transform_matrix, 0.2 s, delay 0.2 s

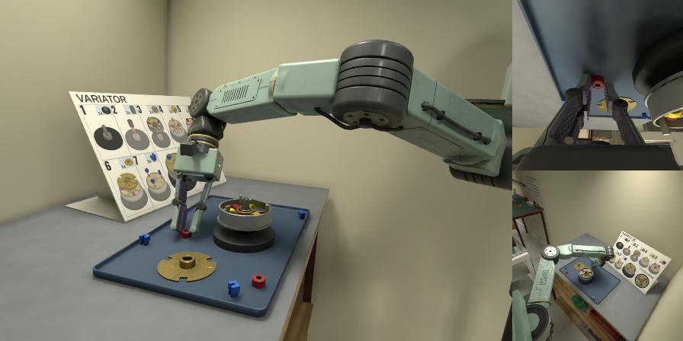R 688 342 33, -19 46 -87, -92 -39 0, 20. Base. Camera 263 764 273, 53 -82 -22, -83 -55 5
matrix: 0.339 -0.921 -0.193 0.688 -0.797 -0.390 0.460 0.342 -0.499 -0.003 -0.867 0.033; gripper: 0.020
base: 0.000 0.000 0.000

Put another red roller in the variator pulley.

matrix: 0.347 -0.921 -0.178 0.687 -0.820 -0.390 0.419 0.343 -0.455 0.000 -0.890 0.035; gripper: 0.016
